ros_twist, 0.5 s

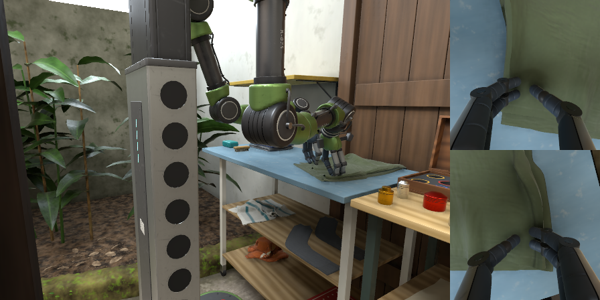R 479 -96 822, 20 -6 -98, -29 -96 0, 13, tips 0 -17 146, 12 15 147, -12 13 146. L 565 76 822, 20 -6 -98, -29 -96 0, 14, tips 0 16 145, 12 -15 147, -12 -15 146. Base. Camera -327 -722 1073, 49 86 -18, 87 -50 0

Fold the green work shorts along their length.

right_twist: {linear: {x: -0.047, y: -0.014, z: -0.004}, angular: {x: 0.01, y: 0.00, z: 0.15}}
right_gripper: {position: 0.016}
right_thumb: {thumb_x: 0.000, thumb_y: 0.000, thumb_z: 0.000}
right_index: {index_x: 0.000, index_y: 0.000, index_z: 0.000}
right_middle: {middle_x: 0.000, middle_y: 0.004, middle_z: 0.000}
left_twist: {linear: {x: -0.087, y: 0.004, z: -0.009}, angular: {x: 0.01, y: 0.00, z: 0.15}}
left_gripper: {position: 0.015}
left_thumb: {thumb_x: 0.000, thumb_y: 0.000, thumb_z: 0.000}
left_index: {index_x: 0.000, index_y: 0.000, index_z: 0.000}
left_middle: {middle_x: 0.000, middle_y: -0.003, middle_z: 0.002}
cmd_vel: {linear: {x: 0.000, y: 0.000}, angular: {z: 0.000}}
